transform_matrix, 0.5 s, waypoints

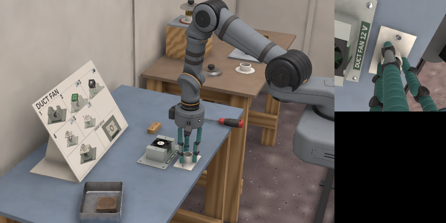R 536 -43 841, 1 0 -100, -48 -88 0, 37. Base. Camera 2 1384 1792, 35 -82 -45, -91 -40 2
matrix: 0.876 -0.482 0.006 0.536 -0.482 -0.876 -0.002 -0.043 0.006 -0.001 -1.000 0.841; gripper: 0.037
base: 0.000 0.000 0.000

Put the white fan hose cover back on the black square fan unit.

matrix: 0.876 -0.482 0.007 0.538 -0.482 -0.876 -0.002 -0.042 0.007 -0.002 -1.000 0.854; gripper: 0.028
